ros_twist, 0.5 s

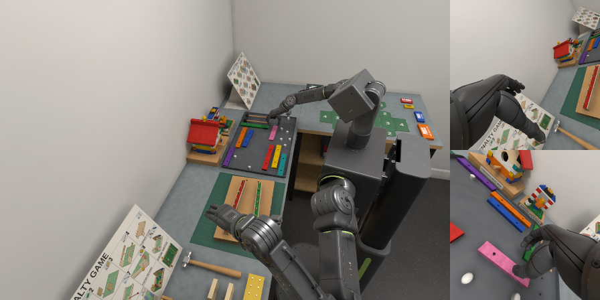R 496 -532 864, 0 0 -100, 99 14 0, 37, tips 12 15 104, 20 64 105, 6 64 105, -8 34 56, -18 32 50. L 330 400 1182, 32 -13 -94, -86 37 -34, 81, tips 13 10 103, 18 -89 104, 3 -90 105, -11 -90 102, -24 -88 86. Base. Camera 90 776 1845, 38 -65 -66, -89 -45 -7

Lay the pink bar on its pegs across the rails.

right_twist: {linear: {x: 0.000, y: -0.001, z: -0.043}, angular: {x: 0.01, y: 0.00, z: -0.01}}
right_gripper: {position: 0.037}
right_thumb: {thumb_x: 0.000, thumb_y: 0.000, thumb_z: 0.000}
right_index: {index_x: 0.000, index_y: 0.000, index_z: 0.000}
right_middle: {middle_x: 0.000, middle_y: 0.000, middle_z: 0.000}
right_ring: {ring_x: 0.000, ring_y: 0.000, ring_z: 0.000}
right_little: {little_x: 0.000, little_y: 0.000, little_z: 0.000}
left_twist: {linear: {x: 0.000, y: 0.000, z: 0.000}, angular: {x: 0.00, y: 0.00, z: 0.00}}
left_gripper: {position: 0.081}
left_thumb: {thumb_x: 0.000, thumb_y: 0.000, thumb_z: 0.000}
left_index: {index_x: 0.000, index_y: 0.000, index_z: 0.000}
left_middle: {middle_x: 0.000, middle_y: 0.000, middle_z: 0.000}
left_ring: {ring_x: 0.000, ring_y: 0.000, ring_z: 0.000}
left_little: {little_x: 0.000, little_y: 0.000, little_z: 0.000}
cmd_vel: {linear: {x: 0.000, y: 0.000}, angular: {z: 0.000}}
